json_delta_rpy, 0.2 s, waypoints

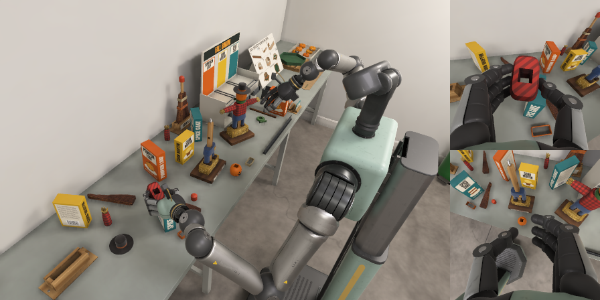R 450 -230 382, 56 26 -79, 36 -93 -5, 22, tips 0 -21 145, 23 19 146, 0 19 146, -23 19 146. L 606 342 252, 87 -36 -34, -37 -93 5, 38, tips 0 28 144, 23 -28 147, 0 -28 147, -23 -27 146. Base. Camera 75 910 1095, 34 -69 -63, -87 -49 6

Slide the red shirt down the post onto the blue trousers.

{"right": {"position": {"x": -0.1, "y": 0.1, "z": 0.3}, "rotation": {"roll": 0.0, "pitch": -0.1, "yaw": 0.0}, "thumb": {"thumb_x": 0.0, "thumb_y": 0.1, "thumb_z": 0.1}, "index": {"index_x": 0.0, "index_y": 0.4, "index_z": 0.1}, "middle": {"middle_x": 0.0, "middle_y": 0.4, "middle_z": 0.1}, "ring": {"ring_x": 0.0, "ring_y": 0.4, "ring_z": 0.1}}, "left": {"position": {"x": 25.1, "y": -46.9, "z": 29.3}, "rotation": {"roll": 2.2, "pitch": -4.1, "yaw": -13.0}, "grip": 0.19, "thumb": {"thumb_x": 0.0, "thumb_y": -22.7, "thumb_z": -7.8}, "index": {"index_x": 0.0, "index_y": 13.5, "index_z": -3.2}, "middle": {"middle_x": 0.0, "middle_y": 14.4, "middle_z": -3.3}, "ring": {"ring_x": 0.0, "ring_y": 11.5, "ring_z": -3.0}}, "base": {"forward": 0.0, "left": -0.1, "turn_left": 0.0}}
